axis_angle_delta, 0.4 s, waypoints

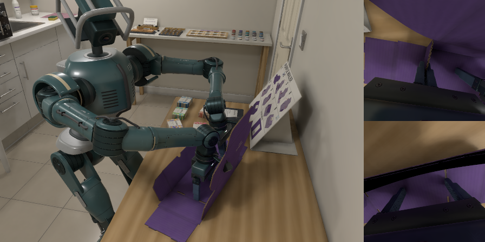R 511 -48 15, 1 0 -100, 2 -100 0, 100. L 510 115 45, 25 0 -97, 0 -100 0, 3. Base. Camera 822 -729 706, -44 74 -50, 86 52 1

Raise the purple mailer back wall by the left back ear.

right position: 0.1 -0.3 -1.8; rotation: 0.21 0.45 -0.87 1.3; gripper: 10.0
left position: 0.6 -0.1 -4.0; rotation: -0.23 0.96 -0.17 2.4; gripper: 0.0
base: 0.0 0.0 0.0
